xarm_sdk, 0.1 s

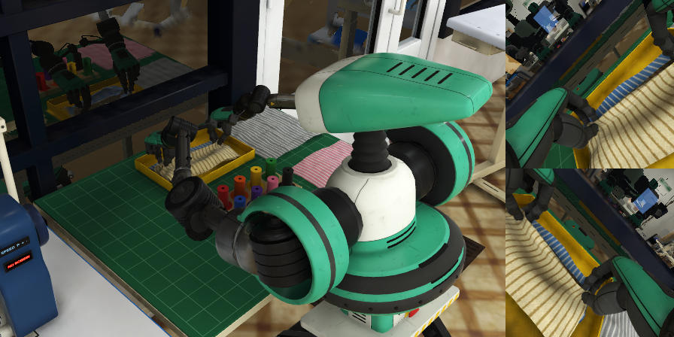R 732 -214 832, 15 0 -99, 95 26 14, 0, tips 15 41 123, 23 54 125, 6 53 124, -10 43 56, -22 42 51. L 744 -23 832, 15 1 -99, -98 16 -15, 0, tips 17 -40 123, 24 -54 125, 6 -53 124, -10 -43 56, -22 -42 51. Base. Camera -402 762 1764, 58 -58 -57, -69 -73 4
right.set_servo_cartesian([732.0, -213.7, 831.9, 171.8, 2.3, 104.9])
right.set_gripper_position(0)
right.move_thumb(15.5, 41.3, 123.2)
right.move_index(23.2, 54.0, 125.0)
right.move_middle(6.2, 53.5, 124.3)
right.move_ring(-10.1, 42.6, 55.7)
right.move_little(-21.9, 41.8, 50.6)
left.set_servo_cartesian([744.4, -22.7, 832.2, -171.4, 1.8, -99.0])
left.set_gripper_position(0)
left.move_thumb(16.8, -40.4, 122.6)
left.move_index(24.3, -53.7, 124.9)
left.move_middle(5.9, -53.4, 124.0)
left.move_ring(-9.9, -43.4, 56.0)
left.move_little(-22.0, -42.0, 51.2)
base.move(0.0, 0.0, 0.0)

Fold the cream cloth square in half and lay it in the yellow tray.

right.set_servo_cartesian([733.7, -213.9, 829.3, 171.7, 2.3, 105.0])
right.move_thumb(17.5, 58.7, 116.1)
right.move_index(21.3, 45.0, 121.5)
right.move_middle(5.6, 45.9, 120.5)
right.move_ring(-10.6, 42.1, 56.3)
right.move_little(-21.5, 41.8, 50.6)
left.set_servo_cartesian([745.4, -22.7, 830.1, -171.4, 1.9, -99.0])
left.set_gripper_position(4)
left.move_thumb(17.3, -55.7, 115.8)
left.move_index(21.7, -44.1, 120.9)
left.move_middle(5.5, -45.9, 120.2)
left.move_ring(-10.0, -43.5, 55.6)
left.move_little(-21.5, -41.3, 51.5)
base.move(0.0, -0.1, 0.0)
